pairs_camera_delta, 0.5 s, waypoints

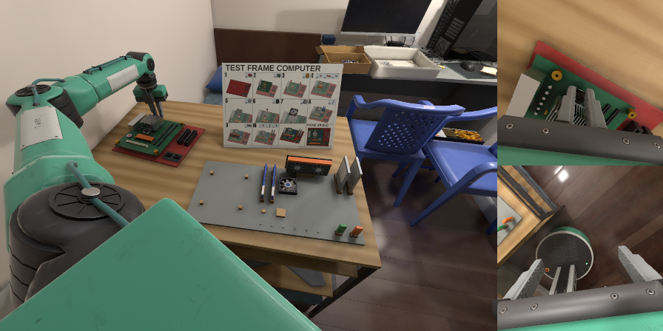R 431 149 257, 0 68 73, 77 47 -44, 110. L -375 -212 899, 0 68 74, 100 -2 2, 14. Base. Head 40 47. Camera 574, 0 -68 -73

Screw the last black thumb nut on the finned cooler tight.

R: position x=+0 y=+0 z=+0 rotation rx=+0.1 ry=+0.0 rz=+0.0 | L: position x=+5 y=+1 z=-1 rotation rx=-0.2 ry=+31.0 rz=+33.5 grip=-5
